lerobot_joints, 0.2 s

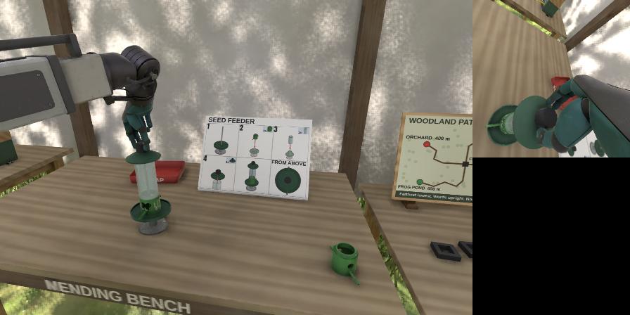R joints 48 97 61 29 -83 -79, 493 -365 269, -3 -17 -99, 87 48 -11, 44, tips 15 18 122, 24 77 123, 6 77 123, -9 31 79, -18 32 70. Torso joints 695. Base. Camera -261 -473 507, 91 -20 -36, -21 -98 -1
{"j1.pos": 47.8, "j2.pos": 97.0, "j3.pos": 60.8, "j4.pos": 28.5, "j5.pos": -83.5, "j6.pos": -79.4, "grip.pos": 47, "thumb_x.pos": 14.8, "thumb_y.pos": 18.0, "thumb_z.pos": 121.8, "index_x.pos": 23.6, "index_y.pos": 76.8, "index_z.pos": 123.1, "middle_x.pos": 6.3, "middle_y.pos": 77.0, "middle_z.pos": 123.2, "ring_x.pos": -8.8, "ring_y.pos": 31.2, "ring_z.pos": 78.8, "little_x.pos": -18.0, "little_y.pos": 32.0, "little_z.pos": 70.3, "t1.pos": 694.5, "forward.pos": 0.0, "left.pos": 0.0, "turn_left.pos": 0.0}

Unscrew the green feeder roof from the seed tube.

{"j1.pos": 44.9, "j2.pos": 97.4, "j3.pos": 25.5, "j4.pos": 18.1, "j5.pos": -71.1, "j6.pos": -51.3, "grip.pos": 47, "thumb_x.pos": 14.8, "thumb_y.pos": 18.1, "thumb_z.pos": 121.9, "index_x.pos": 23.9, "index_y.pos": 77.2, "index_z.pos": 123.1, "middle_x.pos": 6.5, "middle_y.pos": 77.4, "middle_z.pos": 122.8, "ring_x.pos": -8.7, "ring_y.pos": 31.0, "ring_z.pos": 78.2, "little_x.pos": -17.7, "little_y.pos": 32.5, "little_z.pos": 70.4, "t1.pos": 694.5, "forward.pos": 0.0, "left.pos": 0.0, "turn_left.pos": 0.0}
